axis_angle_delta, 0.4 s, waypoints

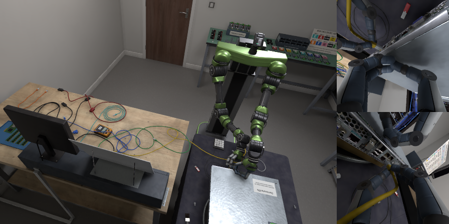R 792 -14 911, 87 -47 -13, -15 -52 84, 6, tips 0 -13 148, 12 4 143, -12 16 147. L 853 24 941, 20 -45 -87, 73 66 -17, 0, tips 0 4 128, 12 -4 128, -12 -5 130. Base. Camera 1595 -358 2107, -70 -12 -70, -24 97 8

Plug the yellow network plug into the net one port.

right position: 0.3 0.3 -0.6; rotation: 0.14 -0.96 -0.22 13.0; gripper: 0.0; thumb: 0.0 1.2 -0.6; index: 0.0 -1.2 -0.7; middle: 0.0 0.0 0.0
left position: 0.0 0.1 -0.7; rotation: -0.26 0.95 -0.17 0.3; thumb: 0.0 -0.1 0.0; index: 0.0 0.0 0.3; middle: 0.0 0.1 0.0
base: 0.0 0.0 0.0
